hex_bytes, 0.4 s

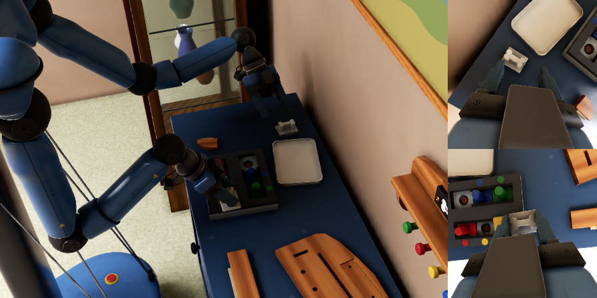R -75 1105 1106, 56 82 13, 22 1 -98, 48. L 61 1122 1468, 36 79 -49, -81 0 -59, 66. Base. Camera 1198, -5 65 76, 100 8 0

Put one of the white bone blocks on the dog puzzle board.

7A88228667F57FE80B98B8C070B8F27508088DE4BA800800800
